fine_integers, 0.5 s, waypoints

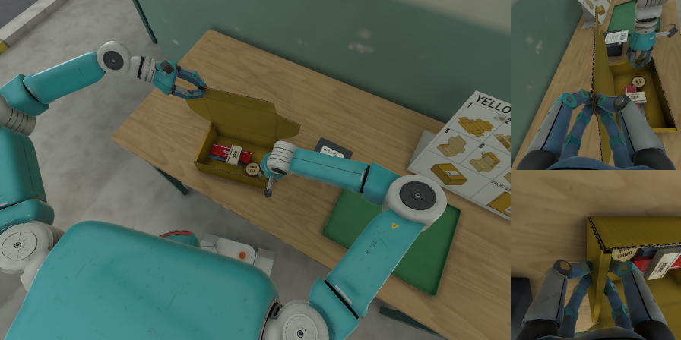R 443 -123 863, 21 21 -96, 67 68 30, 11, tips 0 -13 122, 12 0 122, 0 12 123, -15 0 123. L 536 98 1089, 20 -81 -55, -87 -40 28, 1, tips 0 6 122, 9 0 122, 0 -8 122, -7 0 123. Base. Camera 130 -186 1632, 36 13 -92, 26 -96 -4
44316,-12260,86281,11450,27686,4161,1081,0,-1252,12168,1206,0,12238,0,1169,12262,-1500,0,12300,53623,9822,108850,20017,-10799,8312,56,0,556,12237,908,0,12214,0,-840,12206,-688,0,12279,0,0,0

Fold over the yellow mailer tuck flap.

44275,-12225,86401,11556,27771,4228,0,0,544,11069,-1491,0,10240,-150,-1632,10161,1607,0,10091,52191,9960,107914,18810,-12880,12528,0,0,-1497,10729,-1972,0,9930,-100,1853,10113,2108,0,10001,-17,0,-4
